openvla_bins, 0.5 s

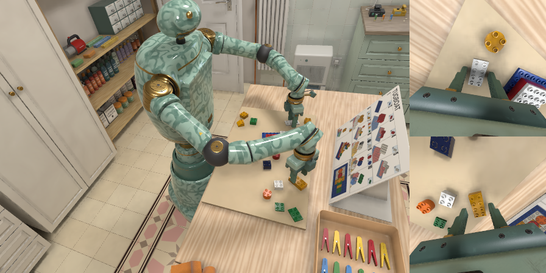R 353 147 916, 13 72 68, 84 -44 30, 47. L 426 -74 1191, 12 73 68, 3 68 -73, 47. Base. Camera 834, -13 -72 -68

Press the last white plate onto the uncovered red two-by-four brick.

128 128 128 128 128 128 110 128 128 128 130 128 128 0 128 128 128
